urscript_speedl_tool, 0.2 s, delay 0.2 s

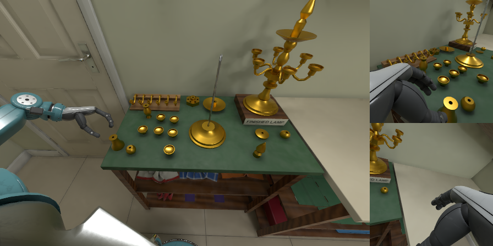R 449 195 93, -9 99 10, 76 0 65, 96, tips 15 -12 123, 21 106 124, 4 106 125. L -320 406 356, 61 71 -36, -51 0 -86, 46, tips 15 -16 125, 24 -77 125, 6 -77 125. Base. Camera 489, 0 72 69, 100 0 0

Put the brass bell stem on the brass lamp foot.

speedl(in_tool([0.000, 0.000, 0.000, 0.00, 0.00, 0.00]), a=5) # right
rq_move(0) # right
set_thumb([0.000, 0.000, 0.000]) # right
set_index([0.000, 0.000, 0.000]) # right
set_middle([0.000, 0.000, 0.000]) # right
speedl(in_tool([0.001, 0.002, 0.092, 0.00, 0.00, 0.00]), a=5) # left
rq_move(133) # left
set_thumb([0.000, 0.000, 0.000]) # left
set_index([0.000, 0.000, 0.000]) # left
set_middle([0.000, 0.000, 0.000]) # left
set_base([0.000, 0.000, 0.00])
